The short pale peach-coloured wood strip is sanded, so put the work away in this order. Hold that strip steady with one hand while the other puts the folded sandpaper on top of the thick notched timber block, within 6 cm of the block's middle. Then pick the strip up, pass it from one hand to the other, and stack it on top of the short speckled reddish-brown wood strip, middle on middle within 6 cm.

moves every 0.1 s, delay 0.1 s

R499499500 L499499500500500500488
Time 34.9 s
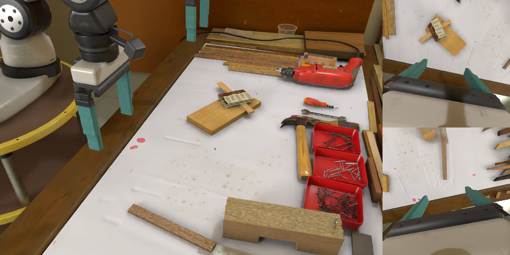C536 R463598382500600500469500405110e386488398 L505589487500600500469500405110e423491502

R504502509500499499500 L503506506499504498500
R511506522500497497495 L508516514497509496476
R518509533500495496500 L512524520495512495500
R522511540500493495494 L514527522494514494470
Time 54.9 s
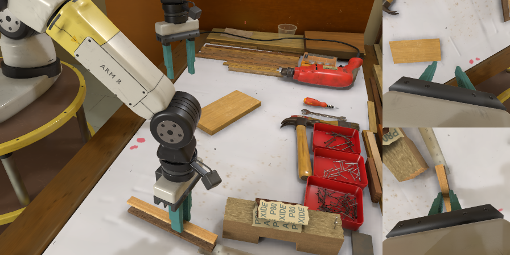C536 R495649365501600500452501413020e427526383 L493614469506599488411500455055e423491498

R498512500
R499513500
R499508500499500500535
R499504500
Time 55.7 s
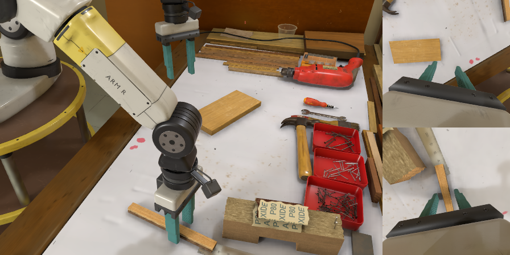C536 R495655365500600499451499413055e430529383 L493614469506599488411500455055e423491498

hold
hold
R499487500
R499473500500500500522
R499464501
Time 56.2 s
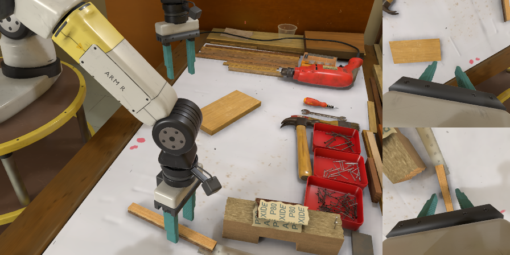C536 R495651365500600499451499413055e429528383 L493614468506599488411500455055e423491498

R499462501500500500533
R499463501
R499466500
R499471500
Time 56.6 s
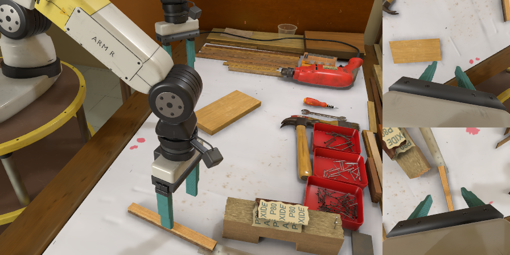C536 R495635365500600499451499413088e424519385 L493614469506599488411500455055e423491498

R499476500
R499486501
hold
hold
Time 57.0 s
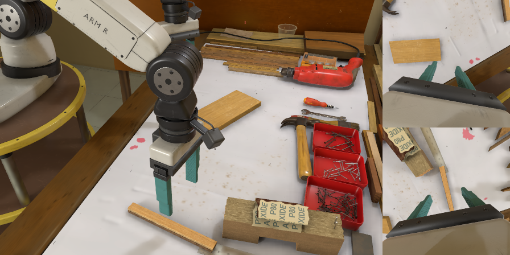C536 R495627365500600499451499413088e420515386 L493614469506599488411500455055e423491498

hold
R499499500
hold
R498499499
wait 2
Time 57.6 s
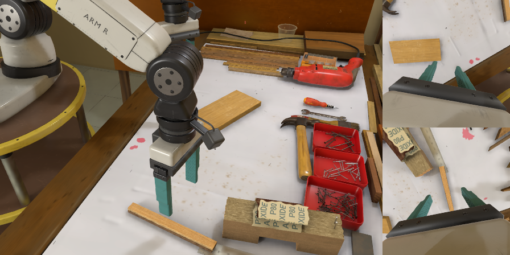C536 R495627365500600499451499413088e420515386 L493614469506599488411500455055e423491498

hold
hold
hold
hold
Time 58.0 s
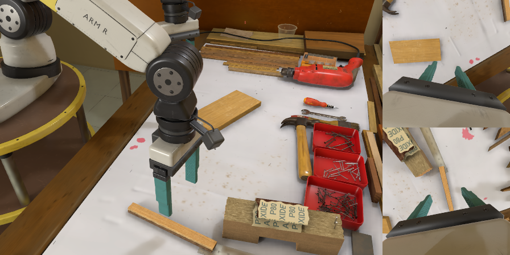C536 R495627365500600499451499413088e420515386 L493614469506599488411500455055e423491498

hold
hold
hold
hold
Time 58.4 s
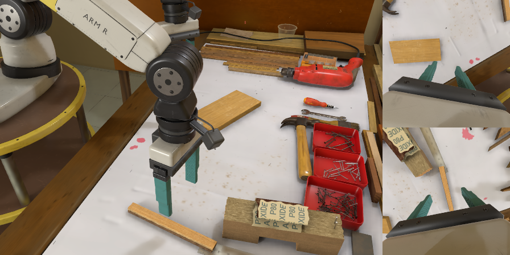C536 R495627365500600499451499413088e420515386 L493614469506599488411500455055e423491498

done
